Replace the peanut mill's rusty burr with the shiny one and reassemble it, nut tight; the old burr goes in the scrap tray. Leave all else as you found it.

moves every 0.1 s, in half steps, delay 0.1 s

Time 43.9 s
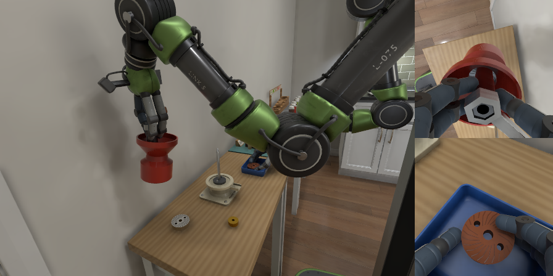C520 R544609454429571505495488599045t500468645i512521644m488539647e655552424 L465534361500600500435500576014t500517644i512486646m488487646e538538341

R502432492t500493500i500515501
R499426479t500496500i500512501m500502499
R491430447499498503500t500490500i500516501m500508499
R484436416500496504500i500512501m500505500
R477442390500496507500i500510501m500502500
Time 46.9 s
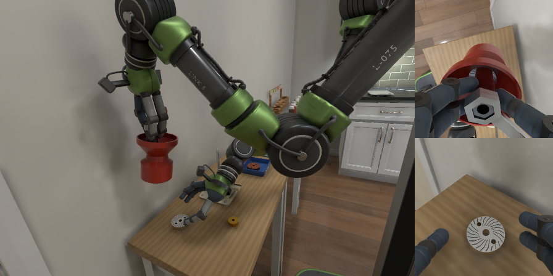C520 R476600376418557496486486598074t500454645i512545647m488545647e599550427 L465534361500600500435500576014t500517644i512486646m488487646e538538341

R469534500
R477540500
R487538501
R495534503
R502522503
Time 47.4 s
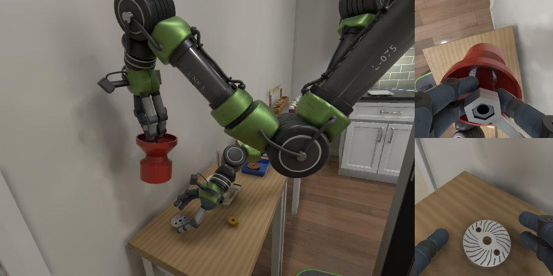C520 R471607376418557496486486598074t500454645i512545647m488545647e592546424 L465534361500600500435500576014t500517644i512486646m488487646e538538341

R504510502
hold
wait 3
Rt500505500i500496500m500496500
R504496500t500513500i500488500m500488500 Lt500479490i500523488
Rm500488500
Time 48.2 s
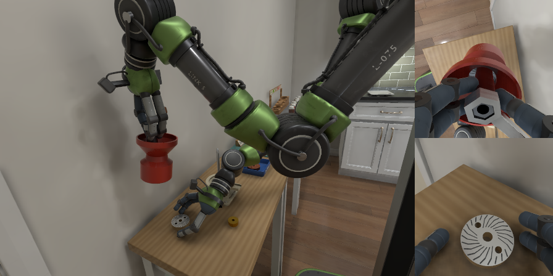C520 R471610376418557496486486598073t500455645i512544647m488545647e590546424 L465534361500600500435500576014t500517644i512486646m488487646e538538341

Rt500512500i500488500m500488500
Rt500501500i500500499m500499500
Rt500508498i500495499m500494499
Rt500518495i500489497m500486497
Rt500524492i500483496m500480495
